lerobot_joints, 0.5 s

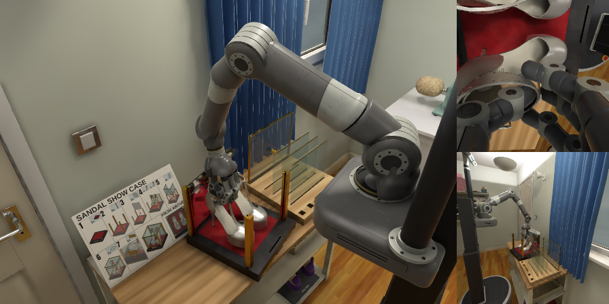R joints -21 54 -22 101 -137 -51 -11, 545 41 956, -21 3 -98, -97 -10 21, 3, tips 0 -9 175, 30 -4 174, 0 17 179, -30 -4 173. Torso joints 963. Base. Camera -90 733 1814, 54 -61 -57, -77 -64 -4
{"j1.pos": -20.5, "j2.pos": 54.2, "j3.pos": -21.5, "j4.pos": 100.9, "j5.pos": -136.9, "j6.pos": -50.7, "j7.pos": -11.4, "grip.pos": 2, "thumb_x.pos": 0.0, "thumb_y.pos": -9.3, "thumb_z.pos": 175.0, "index_x.pos": 30.3, "index_y.pos": -3.9, "index_z.pos": 173.7, "middle_x.pos": 0.0, "middle_y.pos": 17.3, "middle_z.pos": 179.4, "ring_x.pos": -30.3, "ring_y.pos": -3.8, "ring_z.pos": 173.1, "t1.pos": 962.7, "forward.pos": 0.0, "left.pos": 0.0, "turn_left.pos": 0.0}

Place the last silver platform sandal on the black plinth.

{"j1.pos": -19.6, "j2.pos": 55.1, "j3.pos": -21.4, "j4.pos": 99.6, "j5.pos": -136.7, "j6.pos": -51.7, "j7.pos": -11.5, "grip.pos": 0, "thumb_x.pos": 0.0, "thumb_y.pos": 4.7, "thumb_z.pos": 169.0, "index_x.pos": 30.3, "index_y.pos": -4.6, "index_z.pos": 173.4, "middle_x.pos": 0.0, "middle_y.pos": -9.7, "middle_z.pos": 166.4, "ring_x.pos": -30.3, "ring_y.pos": -3.1, "ring_z.pos": 173.1, "t1.pos": 962.8, "forward.pos": 0.2, "left.pos": 0.0, "turn_left.pos": 0.0}
